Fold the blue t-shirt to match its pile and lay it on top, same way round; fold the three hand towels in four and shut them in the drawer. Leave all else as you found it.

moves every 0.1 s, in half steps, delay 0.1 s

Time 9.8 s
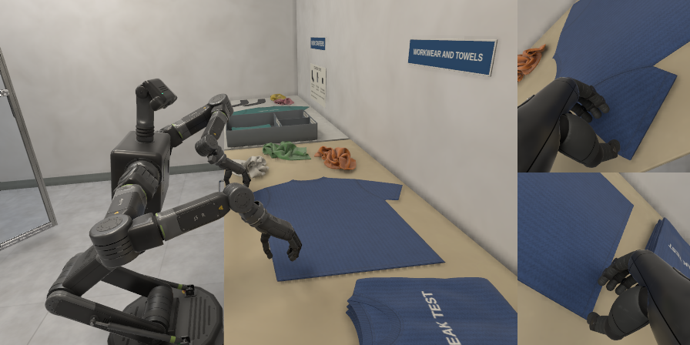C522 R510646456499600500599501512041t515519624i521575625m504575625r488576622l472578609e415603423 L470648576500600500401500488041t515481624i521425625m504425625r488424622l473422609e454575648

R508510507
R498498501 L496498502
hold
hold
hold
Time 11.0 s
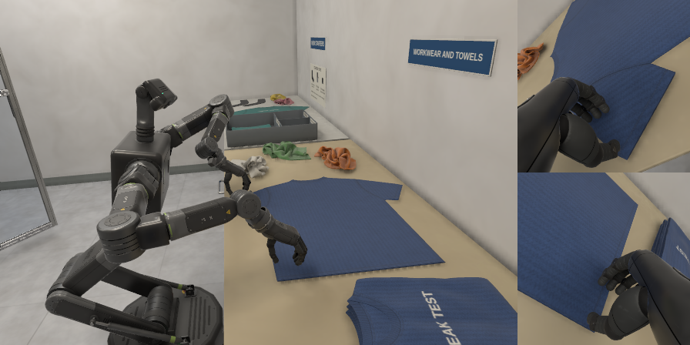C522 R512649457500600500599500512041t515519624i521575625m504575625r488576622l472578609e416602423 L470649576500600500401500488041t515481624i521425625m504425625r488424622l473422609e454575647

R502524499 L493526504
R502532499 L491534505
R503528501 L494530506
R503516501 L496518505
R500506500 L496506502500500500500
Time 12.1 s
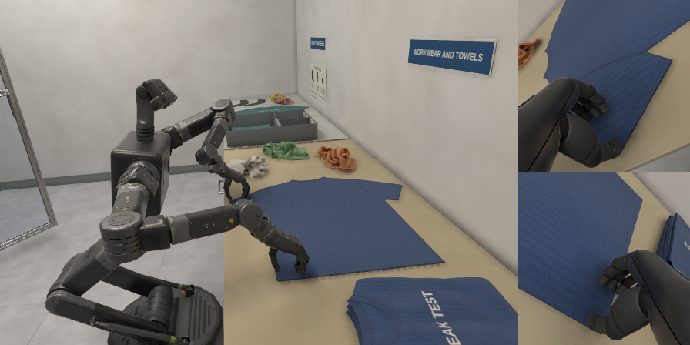C522 R513657457500600500599500512041t515519624i521575625m504575625r488576622l472578609e417602423 L469657576500600500401500488041t515481624i521425625m504425625r488424622l473422609e456580646

hold
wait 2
R499496503
hold
R498500501 L498500501
R498502501 L498504501
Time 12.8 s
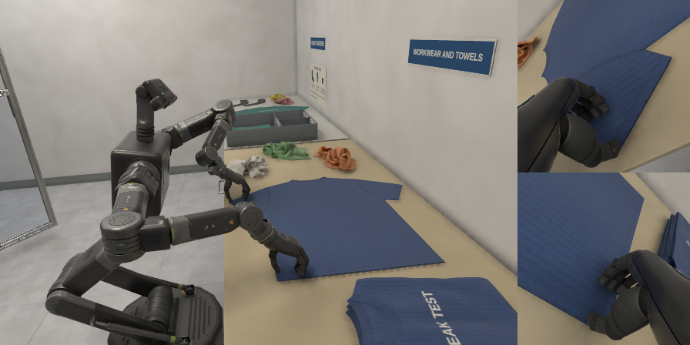C522 R513658457500600500599500512041t515519624i521575625m504575625r488576622l472578609e417603423 L469658576500600500401500488041t515481624i521425625m504425625r488424622l473422609e457581646

hold
hold
hold
R498500501 L499502503t500501501
R498504501 L499504503m500499500
hold
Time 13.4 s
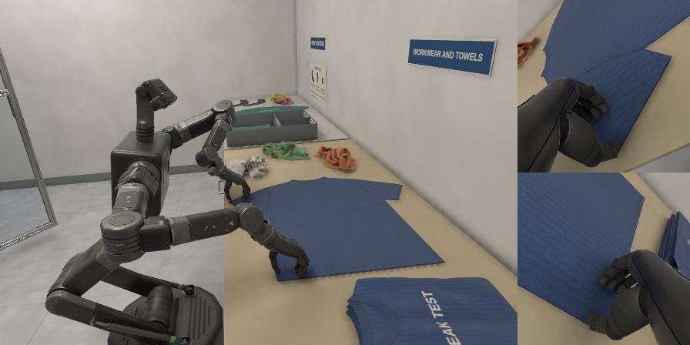C522 R513659457500600500599500512041t515519624i521575625m504575625r488576622l472578609e417602423 L469659576500600500401500488041t515481624i521425625m504425625r488424622l473422609e457582646

L496506502
Rm500500501
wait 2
R501500502t500504500i500496500m500495500r500495500l500494500 L499504503t500495500i500504500m500504500r500505500l500506500
L502504504
R503502501i500496500m500495500r500495500l500494500 L504504503t500495500i500504500m500505500r500505500l500505500
R501500502t500503500i500496500m500495500r500495500l500495500 L504504503t500494499i500504500m500505500r500505500l500505500
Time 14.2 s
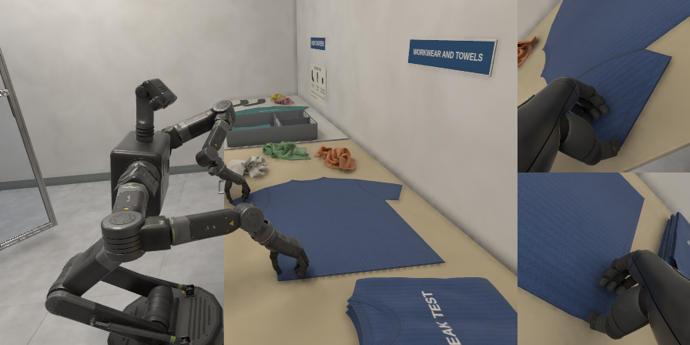C522 R514659457500600500599500512034t515522624i521571625m504571625r488571622l472573609e418602423 L470659576500600500401500488035t515479625i521428625m504428625r488429622l473427609e457582646

R502500504t499503500i500496500r500495500l500495500 L504504503i500504500r500505500l500505500
R504500503i500496500m500495500r500495500l500495500 L504504503t500495500i500504500m500505500r500505500l500505500
Rt500503500i500496500m500495500r500495500l500495500 L502504504i500504500m500505500r500505500l500505500
R501500502t500504500i500496500m500496500r500495500l500495500 L502504504t500497500i500504500m500504500r500505500l500505500
R501500502i500496500m500495500r500495500l500495500 L504504503t500495500i500504500m500505500r500505500l500505500
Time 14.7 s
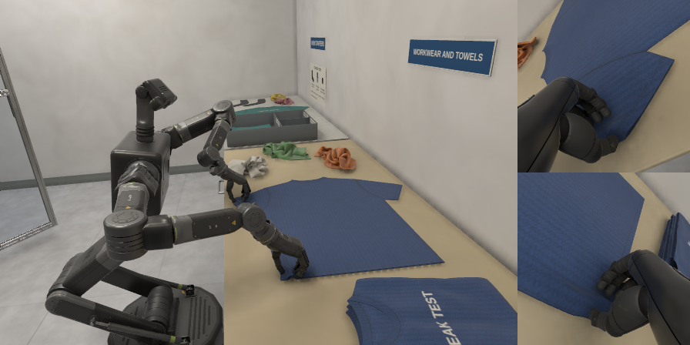C522 R515659457500600500599500512025t515525624i521565625m504564625r488564622l472565609e419602423 L471659576500600500401500488025t515474625i521434625m504435625r488436622l472435609e457582647

R504500503t500504500i500496500m500495500r500495500l500495500 L504504503t500495500i500504500m500505500r500505500l500505500
R504500503t500504500i500496500m500495500r500495500l500495500 L504504503t501495500i500504500m500505500r500505500l500505500
R503500501t500504500i500496500m500495500r500494500l500495500 L504504503t501495500i500504500m500505500r500505500l500505500
R503500501t500504500i500496500m500495500r500494500l500495500e507492501 L504504503t501494500i500505500m500505500r500505500l500505500
R503500501t500504500i500496500m500495500r500494500l501495500e507492501 L502504504t500499500i500504500m500505500r500505500l500505500
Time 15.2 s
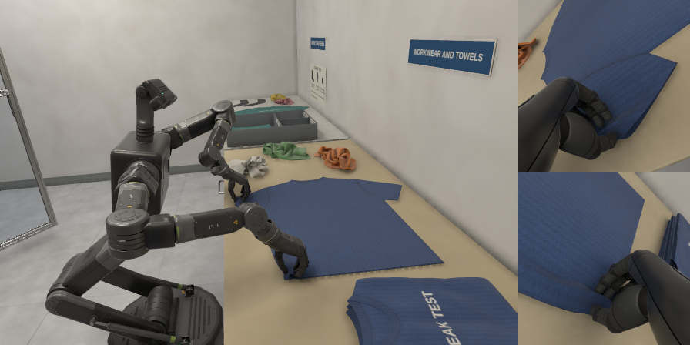C522 R516659457500600500599500512012t515531624i521559625m504558625r488555622l472557609e420600424 L472658576500600500401500488012t515469625i521440625m504442625r488444622l472443609e457582647

R503500501t500505500i500496500m500495500r500494500l501495500e507494501 L502504504t500501500i500505500m500505500r500506500l500505500
R501500502t500505500i500496500m500495500r500494500l500495500e504498500 L502504504i500505500m500505500r500506500l500505500
R501500502t500506500i500496500m500495500l500496500 L502504504i500505500m500505500l501505500
Rt500507500i500496500m500495500 Li500505500m500505500
Rt500507500i500495500m500495500 Li500505500m500505500
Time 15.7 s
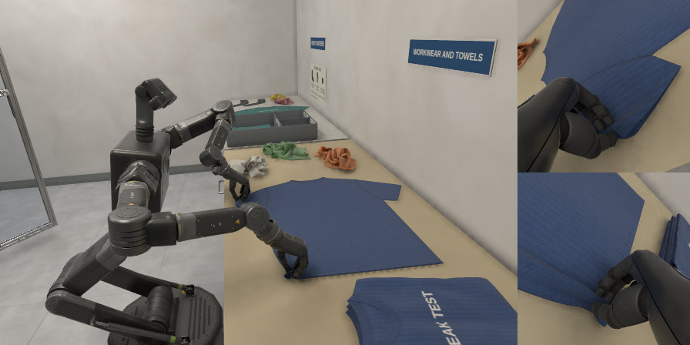C522 R517659457500600500599500512002t515535625i521553625m504551626r487547622l472550609e421599424 L473658577500600500401500488006t515469625i521447626m504449626r488452622l472450609e456582647

Rt500505499i500495499 Li500505499
Rt500507498i500497499m500498499 Lt501484496i500507497m500503498
Rt501521493i499491497m501494497 Lt503471489i499512494m501506496
Rt503533486i498485493m501491495 Lt504463483i498516492m501508495
Rt505541479i498480490m501488493
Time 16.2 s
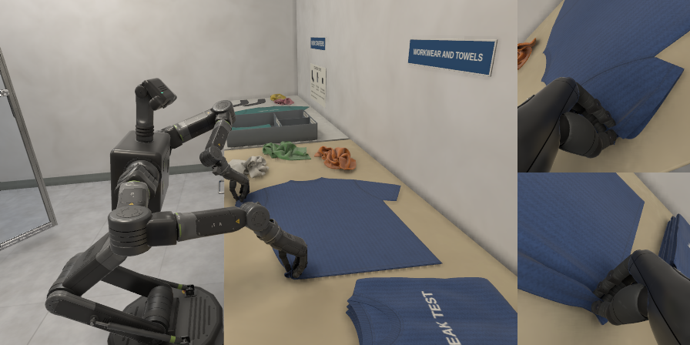C522 R517658457500600500599500512000t515536626i521551626m504550626r488547622l472549609e421599424 L473659577500600500401500488000t516465624i523452625m505452625r488453622l473451609e456582647

hold
Rt506539480 Lt504465483i497518491m499510495
Li497519491
hold
R496498502 L497500504
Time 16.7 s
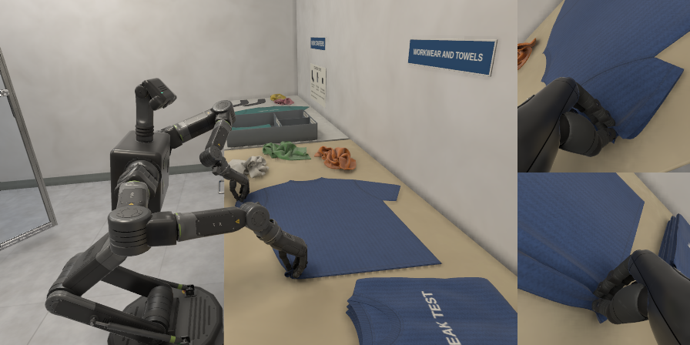C522 R517658457500600500599500512000t515538625i521551626m505550626r488547622l472549609e421599424 L473659577500600500401500488000t515464624i522451625m506452625r488453622l473451609e456582647

R496492502499500503500 L496490502499500503500t504464482i497520490m499511494
R496484502500500504500 L494482501500500504500e495484503
R495478503500500504500 L494474501500500504500e492478502
R489478501500500504500 L489474501498500505500e490478503
R481484499499500507500 L481474499499500510500e491482505
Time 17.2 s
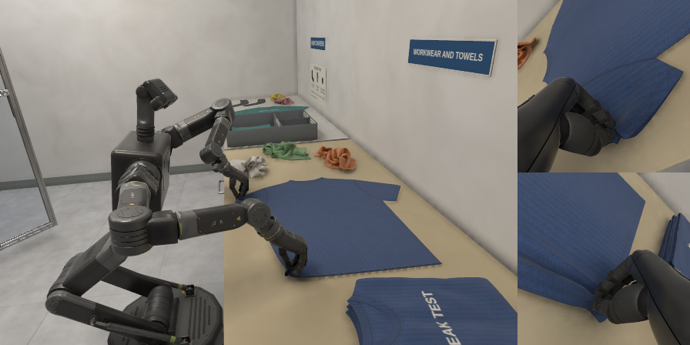C522 R516655457497600500599503512000t515538625i521551626m505550626r488547622l472549609e421599424 L472654577497600500401497488000t515464624i521451625m503453625r488453622l473451609e455578648

R473490497499500510500 L474480498499500514500
R471490498499500510500 L472480499499500514500
R470492498499500510500 L472482499499500514500
R470490498499500510500 L472480499499500514500
R470490498499500510500 L471480498497500515500
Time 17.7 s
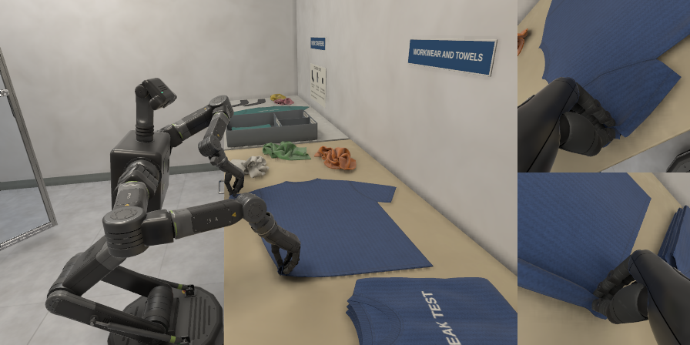C522 R509654456488599499599512512000t515538625i521551626m505550626r488547622l472549609e418600423 L465650576484599498402484488000t515464624i521451625m503453625r488453622l473451609e453576650

R470492498499500510500 L471482498497500515500
R472492499498500508500 L474484498498502513500
R484494500498500505500 L487490501499500507500
hold
L499498503
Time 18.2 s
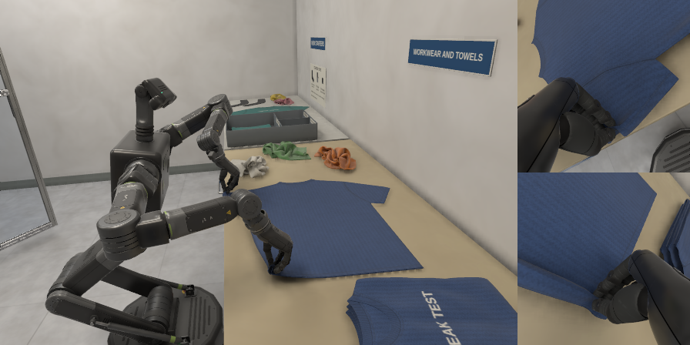C522 R504652456483598498598517512000t515538625i521551626m505550626r488547622l472549609e416601423 L460647575476597497404476488000t515464624i521451625m503453625r488453622l473451609e452575651

hold
hold
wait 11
R481498499500500504500 L481496499498500505500
R464496497499500510500 L467494498498500513500
R455496497499500514500 L457492496499500514500
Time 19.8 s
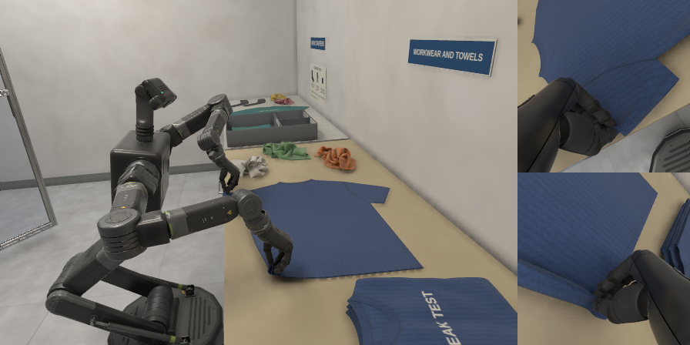C522 R502653455481598498597520512000t515538625i521551626m505550626r488547622l472549609e415602423 L459646575474596496404473488000t515464624i521451625m503453625r488453622l473451609e452575651

R455494497499500514500 L458492498499502514500e498494496
R457496496499500514500 L458492498498502517500e496492497
R457496496499500514500 L460492497498500517500e499496498
R457498496497500515500 L460492497498500517500
R457494496497500515500 L460490497497500515500
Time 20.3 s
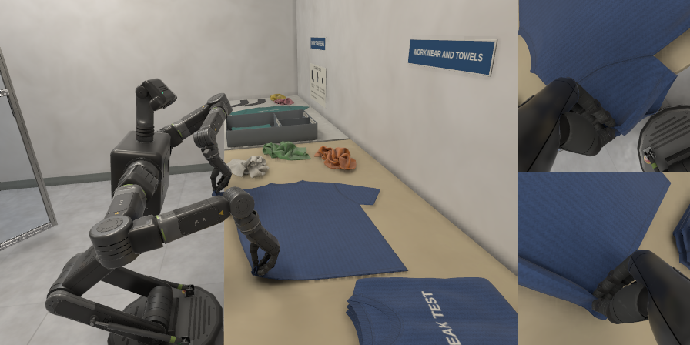C522 R491652454469595497594531511000t515538625i521551626m505550626r488547622l472549609e411606422 L448645574461592495409460489000t515463624i521451625m503453625r488453622l473451609e452574651

R455496497499500514500 L457492496497500515500
R455496497499498514500 L457492496499500514500
R457498496499498514500 L460494497500500516500
R457496496497500515500 L460494497498500517500
R457496496497500515500 L460494497498500517500
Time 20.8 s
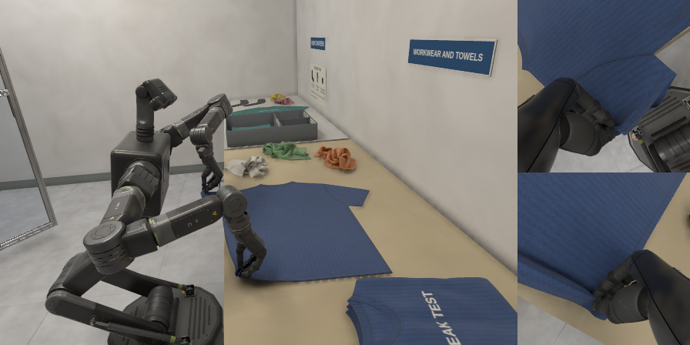C522 R479652453457590495590543511000t515538625i521551626m505550626r488547622l472549609e407609421 L437643572449586494415448489000t515463624i522450625m503453625r488453622l473451609e452575650

R460496497498500513500 L461492496497500515500
R472498499 L474494498
R487498501500500504500
Lt505465483
hold
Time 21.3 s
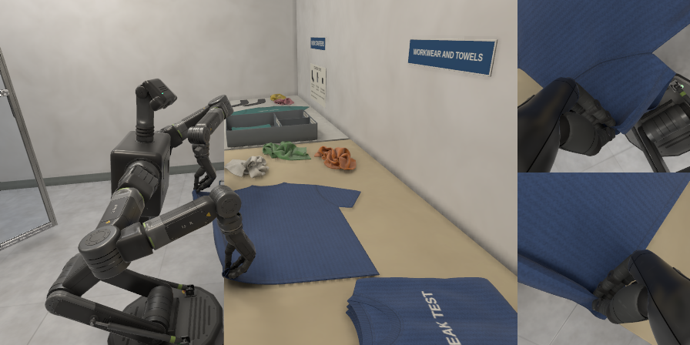C522 R472652452451587494586550511000t515539625i521551626m505550626r488547622l472549609e405611421 L431642572442581493420441490000t515463624i522450625m503453625r488453622l473451609e453575650

hold
Li497522489
Lm501506497
hold
hold
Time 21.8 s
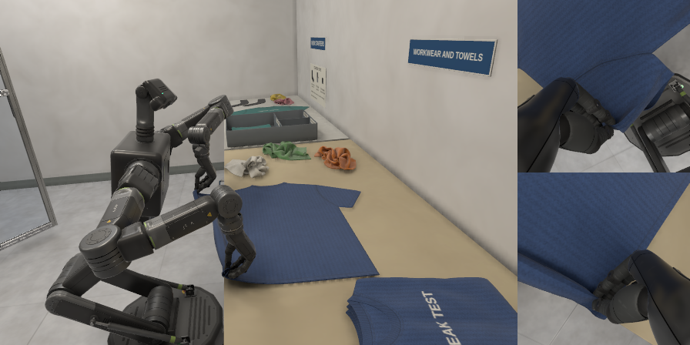C522 R473652452450587494586550511000t515539625i521551626m505550626r488547622l472549609e405611421 L431642572442581493420441490000t514460623i522449626m504457624r488453622l473451609e453575650

hold
hold
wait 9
R504492503499500503500 L514482504
R506488503499500507500 L530466504
R508486502499500510500 L540456506
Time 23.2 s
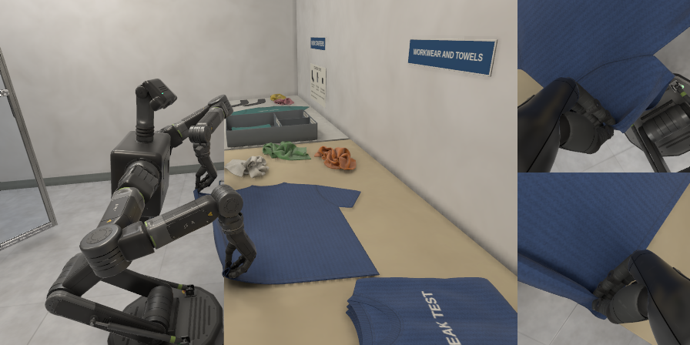C522 R473651452448585494585552511000t515539625i521551626m505550626r488547622l472549609e407609421 L434639572442581493420441490000t514460623i522449626m505457624r488453622l473451609e452575652

R508488502499500510500 L541458507
R508488502498500508500 L538458507
R506488503499500510500 L538460507
R508490502499500510500 L540466506
R511492503499500510500 L542476506501500502500
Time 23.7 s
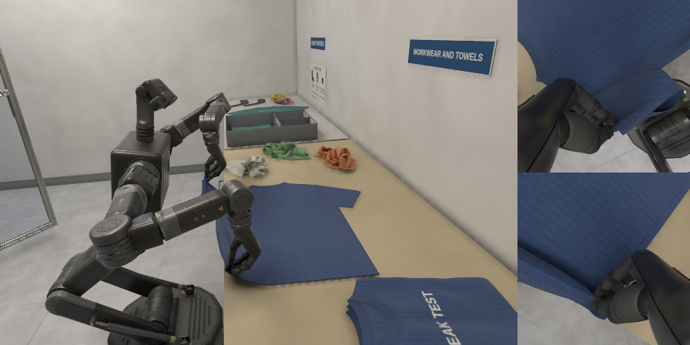C522 R475648452441580493580559510000t515539625i521551626m505550626r488547622l472549609e414603422 L444629573442581493420441490000t514460623i522449626m505457624r488453622l473451609e449573654

R511492503498500508500 L545482507e500498500
R511492503498500508500 L545482507499500503500e501500497
R511492503499500507500 L544480505e501498497
R511492503499500507500 L542482506
R513490502499500507500 L544482505500500500500
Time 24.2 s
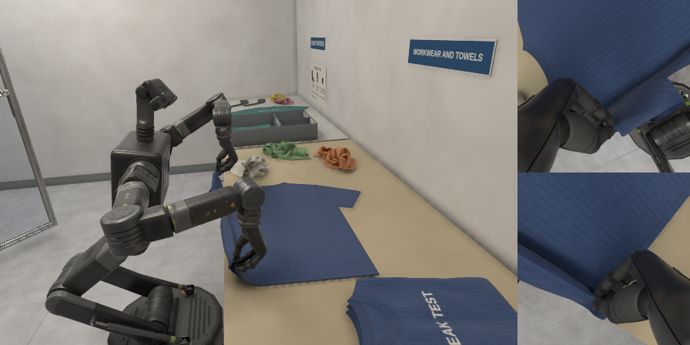C522 R479647453435576492575565509000t515539625i521552626m505550626r488547622l472549609e420598424 L456624575440580493421440490000t514460623i522449626m505457624r488453622l473451609e449573654

R511492503499500510500 L543482508
R511494503499500510500 L545482507499500503500
R512492505498500508500 L545484507
R514496504498500508500 L547494506499500503500
R515498503499500510500 L549504507500500504500
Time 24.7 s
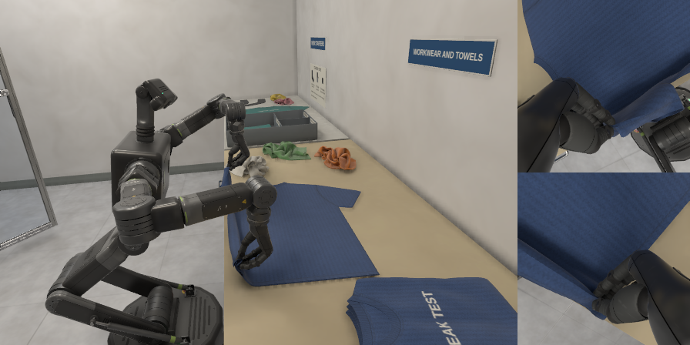C522 R482645453429570491570571508000t516539625i521552626m505550626r488547622l472549609e427593427 L468621576438578493422438491000t514460623i522449626m505457624r488453622l473451609e451575652

R515500503500500512500 L553510505499500507500
R515500503500500512500 L553512505499500507500
R514500501498500513500 L552512508498500505500e514512481
R514500501498500513500 L552512508498500505500e516510475
R515500503498500513500 L554510507498500505500
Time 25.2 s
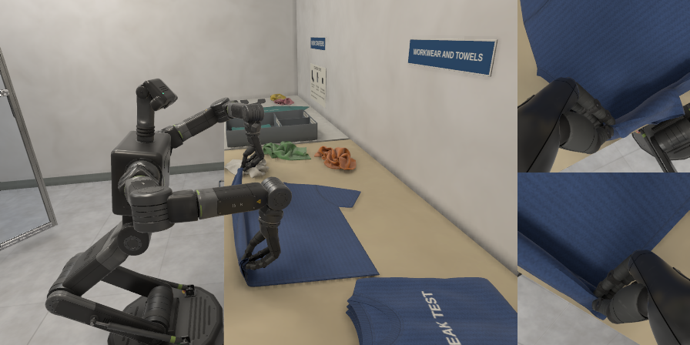C522 R486646453422562491561579507000t516539625i521552626m505550626r488547622l472549609e436588431 L482624577433574492426433491000t514460623i522449626m505457624r488453622l473451609e455578647

R516500505499500510500 L551512506499500507500
R514502504499500510500 L545520507498500505500
R511504503498500508500e530486522 L538528507500500504500
R508504502498500508500e528486521 L534532504499500503500
R508504502499500507500 L534530504499500503500
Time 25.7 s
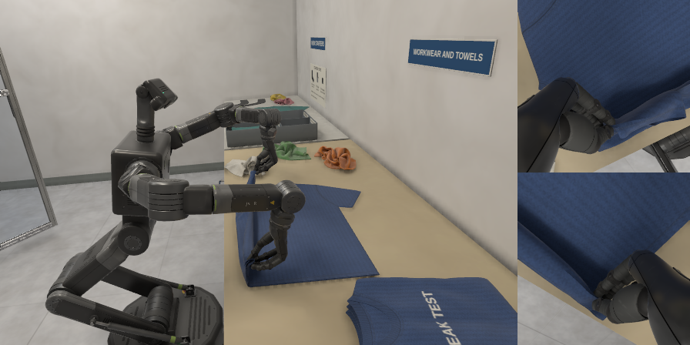C522 R490647454417554490554584506000t516539625i521552626m505550626r488547622l472549609e443585437 L494630578429570492430429492000t514460623i522449626m505457624r488453622l473451609e459583641

R508506502500500509500e527488524 L534532504500500504500
R510504501499500507500 L534532504500500504500
R510502501498500508500 L534532504498500505500
R506504503498500508500e527494524 L532530505
R504502503 L520518503
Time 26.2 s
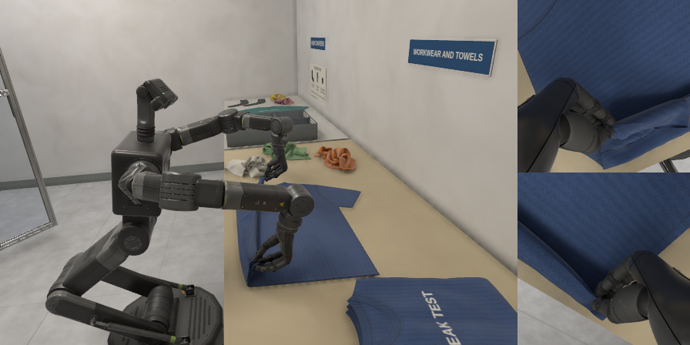C522 R492649454413548489547588506000t516539625i521552626m505550626r488547622l472549609e450583442 L503638579426567492434426492000t514460623i522449626m505457624r488453622l473451609e463590634

L506506503500498500500
hold
hold
hold
hold
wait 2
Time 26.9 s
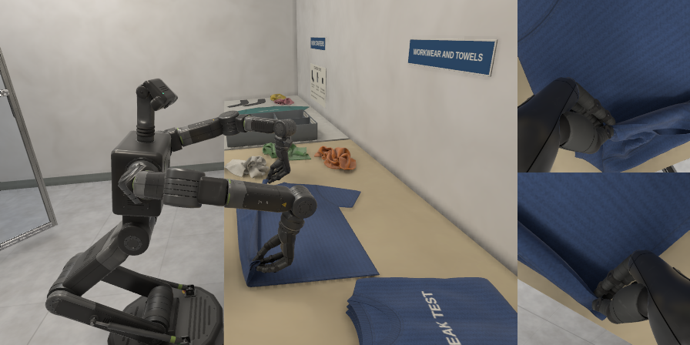C522 R493649454413547489547588505000t516539625i521552626m505550626r488547622l472549609e450583443 L504639579426567491434426492000t514460623i522449626m505457624r488453622l473451609e463590634

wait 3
R504498503501500502500 L508506502499500498500
R508500502500500504500e520496521 L520514503501500497500
R514502504e525496525 L525518504501500497500
R514502504499500503500e525496525 L526518506500500496500
R512502505499500503500 L526518506500500496500
R511500503499500503500 L525516504500500496500
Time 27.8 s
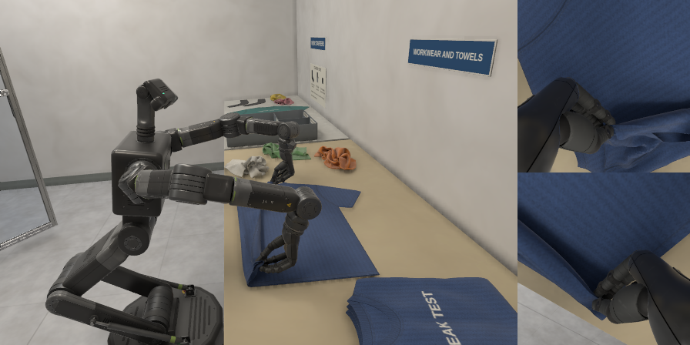C522 R496650454411545490544589505000t516539625i521552626m505550626r488547622l472549609e455582448 L510644580428569491432427492000t514460623i522449626m505457624r488453622l473451609e465593630

R511502503 L521518505500500496500
R510502501499500503500 L518520504
R510502501 L516518505503500496500
R511502503499500503500 L518518504502500495500
R510504501500500504500 L518516504
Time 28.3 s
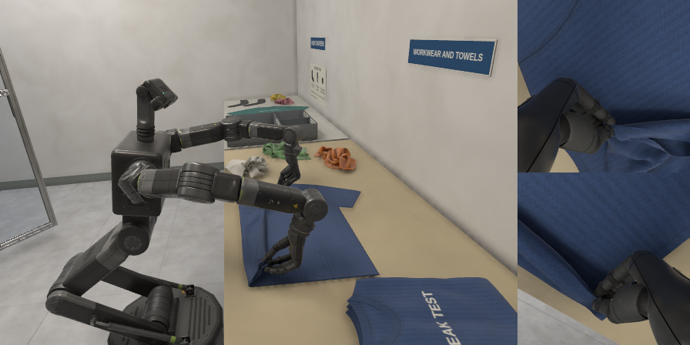C522 R499651454410543489542590505000t516539625i521552626m505550626r488547622l472549609e459584451 L516649581430571492430429491000t514460623i522449626m505457624r488453622l473451609e466596625

R508502502 L516518505
R505500502 L508510502501500497500
hold
hold
hold
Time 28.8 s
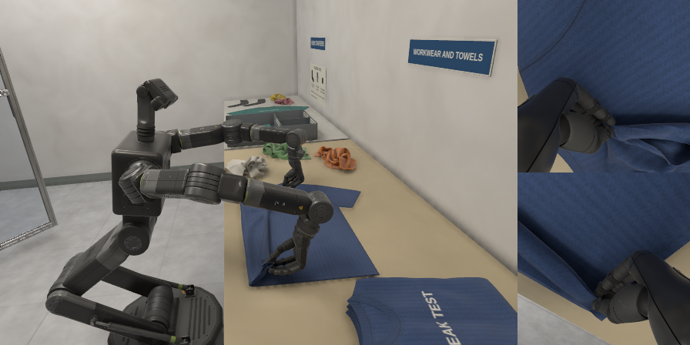C522 R501652454409541489541591505000t516539625i521552626m505550626r488547622l472549609e461585454 L519652581431572492428431491000t514460623i522449626m505457624r488453622l473451609e466597623

R496498502
hold
hold
L496498502498500501500
hold
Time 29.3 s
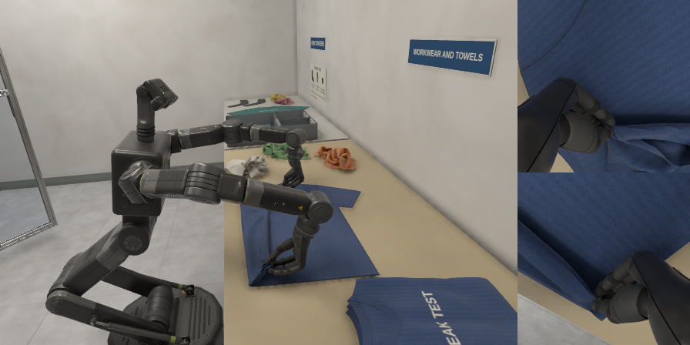C522 R501652454409541489541591505000t516539625i521552626m505550626r488547622l472549609e461585454 L519652581431572492428431491000t514460623i522449626m505457624r488453622l473451609e466598623

hold
hold
R499494503t504533484i499483492m500491495r500503500l499502500 L498494501t505472486i497519491m500503497r500498500l499497500
R501492502t501514493i500498497m499503498r499511501l498508501 L500494500501500497500t503490495i499504497m499489502r500493500l497490501
R502490504t500490499i501514500m499514500r499520500l499519501 L501492502t501511501i499486500m499476503r500482501l498478501
R501492502499500498500t500481500i503517500m500517500r500521500l500521500 L501494502501500497500t500521502i499481500m499477502r500480500l500479500
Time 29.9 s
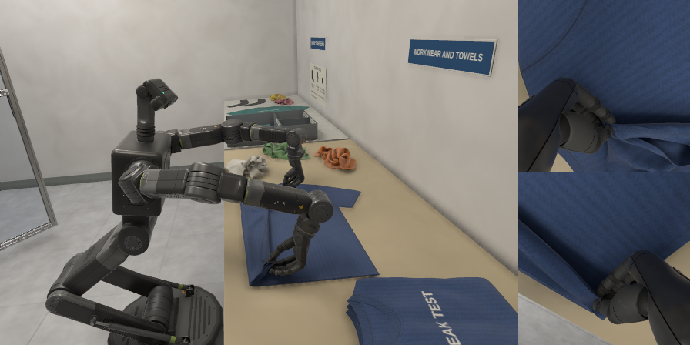C522 R501651455409541489541591505001t515540623i520557625m504555625r487557622l471558610e462585454 L520651581432573492428431491000t514459622i522445626m504446625r488445622l470441610e466597623

R501492502t500477501i501519500m500515500l501514499 L502492504501500497500t501524502i499480499m501486500r500486500
R501490502t500487501i500510500m500511500r501508499l501508499 L501492502500500496500t500513500i499489499m501491499r500491499l502493499
R501490502501500497500t500497500i500503500l501505500 Lt500503500i500497500r500495500
R501490502i500499500l501503500 L499494503
R501492502r500501500 L501494502501500497500
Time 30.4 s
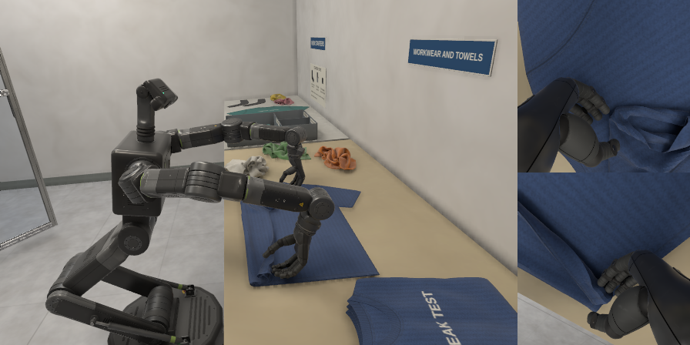C522 R502649455410543489542590505037t515521624i521573626m504573625r488573621l472575609e461584454 L521650581433574492427433491037t515479624i521427626m504428625r488428622l472425609e466596623

R501492502499500498500 L503492501
R501492502 L501494502501500497500
R504490503501500497500 L501494502
R509490504502500495500 L504492503499500494500
R514490504501500493500 L506490503500500491500
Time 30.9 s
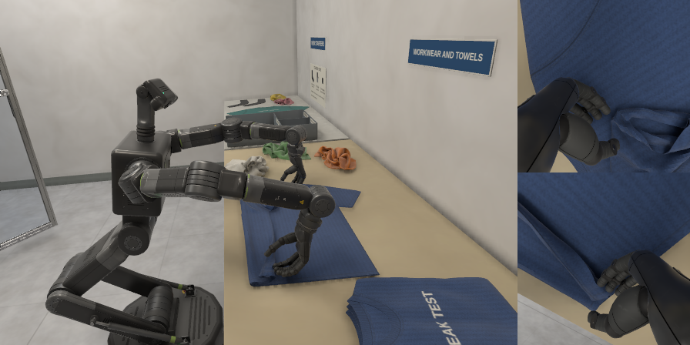C522 R504648455411545490544589506037t515521624i521573626m504573625r488573621l472575609e462584455 L522649581435576492425435491036t515479625i521428626m504427625r488427622l473425609e466596623

R515490503500500491500 L506488503500500491500
R516488505500500488500 L508488502501500493500e499488494
R516488505500500488500 L508488502501500493500
R515488503500500488500 L508486502501500490500
R515482503502500483500 L506482503502500487500
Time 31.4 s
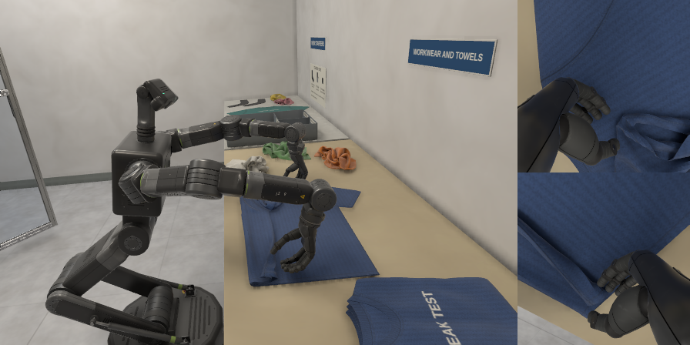C522 R509646455415552490552585506037t515521624i521573626m504573625r488573621l472575609e462583455 L525647581441580493420441490036t515479625i521428626m504427625r488427622l473425609e466593624

R516474505504500475500 L505476504502500483500
R515468506504500470500 L502472504502500483500
R514468504503500469500 L502472504501500481500
R515470503503500469500 L504472503501500481500
R515470503504500470500 L504472503501500481500
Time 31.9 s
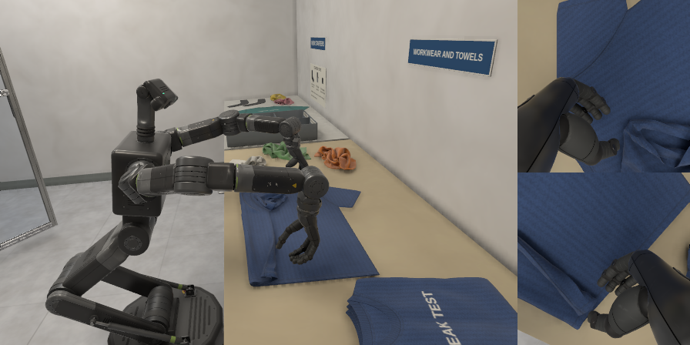C522 R514641456431572492571570509037t515521624i521573626m504573625r488573621l472575609e454577449 L527641582454589494412454489036t515479625i521428626m504427625r488427622l473425609e464588630

R514470504502500471500 L504472503502500483500
R514470504503500469500 L504472503502500483500
R514472504503500469500 L503472501501500481500
R514470504504500470500 L504472503501500481500
R514470504502500471500 L504474503503500480500e493478508
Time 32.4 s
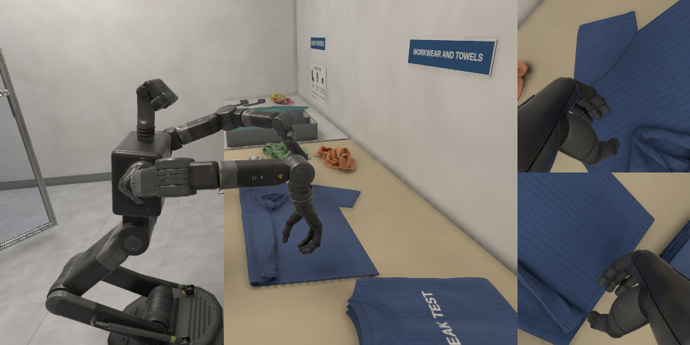C522 R519634457452588494587548511037t515521624i521573626m504573625r488573621l472575609e445575442 L529635582469595496406469489036t515479625i521428626m504427625r488427622l473425609e461583635

R515470503504500470500 L504474503502500483500e492478507
R515472503504500470500 L504472503502500483500
R513476502502500471500 L501474502502500483500
R506482503501500481500 L501482502
L499492503500500496500
